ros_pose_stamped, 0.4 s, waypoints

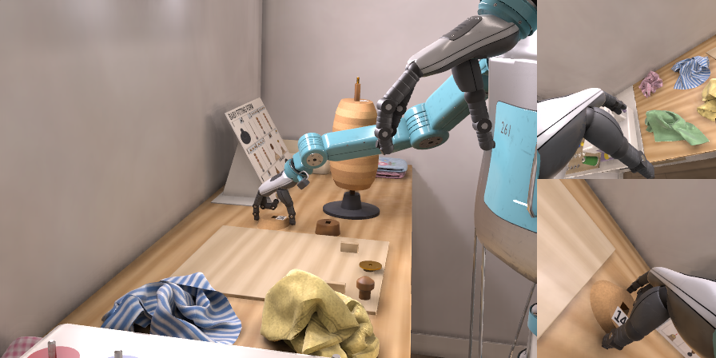R 454 -595 796, -10 -19 -98, 89 -46 0, 58, tips 15 -3 125, 15 96 125, 6 43 74. L 409 319 1169, 0 0 -100, -100 0 0, 96, tips 15 12 123, 21 -106 124, 4 -106 125. Base. Camera 685 982 1289, -13 -96 -24, -99 13 2
right_pose: {position: {x: 0.4540, y: -0.5951, z: 0.7956}, orientation: {x: 0.850, y: 0.516, z: -0.091, w: 0.055}}
right_gripper: {position: 0.0576}
right_thumb: {thumb_x: 0.0150, thumb_y: -0.0029, thumb_z: 0.1245}
right_index: {index_x: 0.0152, index_y: 0.0960, index_z: 0.1252}
right_middle: {middle_x: 0.0062, middle_y: 0.0433, middle_z: 0.0742}
left_pose: {position: {x: 0.4092, y: 0.3193, z: 1.1686}, orientation: {x: 0.707, y: -0.707, z: -0.001, w: 0.000}}
left_gripper: {position: 0.0960}
left_thumb: {thumb_x: 0.0152, thumb_y: 0.0120, thumb_z: 0.1231}
left_index: {index_x: 0.0212, index_y: -0.1057, index_z: 0.1242}
left_middle: {middle_x: 0.0041, middle_y: -0.1062, middle_z: 0.1253}
base: {forward: 0.0000, left: 0.0000, turn_left: 0.000}

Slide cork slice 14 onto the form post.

right_pose: {position: {x: 0.4539, y: -0.5951, z: 0.7946}, orientation: {x: 0.850, y: 0.516, z: -0.091, w: 0.055}}
right_gripper: {position: 0.0490}
right_thumb: {thumb_x: 0.0150, thumb_y: 0.0051, thumb_z: 0.1245}
right_index: {index_x: 0.0152, index_y: 0.0870, index_z: 0.1252}
right_middle: {middle_x: 0.0062, middle_y: 0.0433, middle_z: 0.0744}
left_pose: {position: {x: 0.4092, y: 0.3191, z: 1.1687}, orientation: {x: 0.707, y: -0.707, z: -0.001, w: 0.000}}
base: {forward: 0.0001, left: 0.0000, turn_left: 0.000}
